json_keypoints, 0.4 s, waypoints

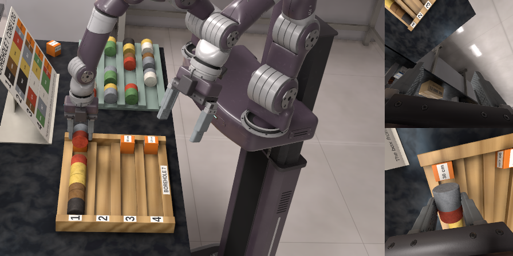R 456 -153 955, 0 -1 -100, -94 35 0, 46. L 380 299 1293, 37 13 -92, -32 95 0, 94. Base. Camera 922 1259 2080, -42 -70 -58, -89 43 13
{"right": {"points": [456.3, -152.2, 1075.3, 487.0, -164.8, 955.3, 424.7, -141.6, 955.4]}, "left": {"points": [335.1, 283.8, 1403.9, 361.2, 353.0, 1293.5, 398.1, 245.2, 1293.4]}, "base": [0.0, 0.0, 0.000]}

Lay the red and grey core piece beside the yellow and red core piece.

{"right": {"points": [457.2, -151.5, 1072.9, 481.9, -160.2, 952.9, 432.4, -142.4, 952.9]}, "left": {"points": [334.4, 282.7, 1404.2, 360.7, 351.9, 1293.9, 397.6, 244.0, 1293.9]}, "base": [0.2, 0.2, 0.000]}
